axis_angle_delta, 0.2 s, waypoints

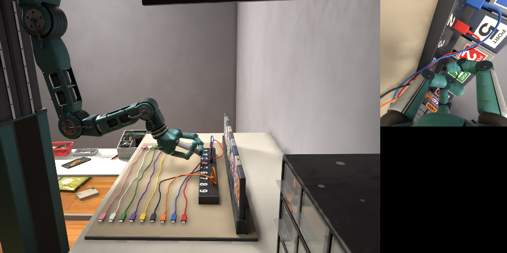R 564 69 65, 89 14 -44, 44 -1 90, 23, tips 0 28 106, 14 8 138, -13 8 138. Base. Camera 759 -858 436, -23 93 -27, 97 24 -3

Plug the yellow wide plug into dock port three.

position: -0.6 0.6 1.5; rotation: 0.81 0.17 -0.56 9.8; gripper: 2.1; thumb: 0.0 0.1 -0.1; index: -0.1 0.0 0.0; middle: 0.1 -0.1 0.1
base: 0.0 0.0 0.0
